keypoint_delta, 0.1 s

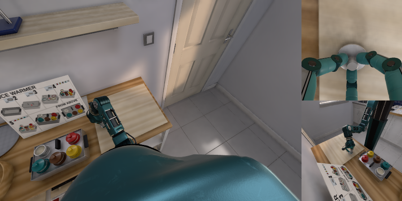R -321 704 312, 0 100 0, 99 0 10, 18, tips 0 -16 153, 15 9 152, -15 9 153. Base. Camera 1606, 0 82 58, 100 0 0

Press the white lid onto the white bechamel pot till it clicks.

R500500500517500502483500498t500501499i499499499m501499499 B500500500
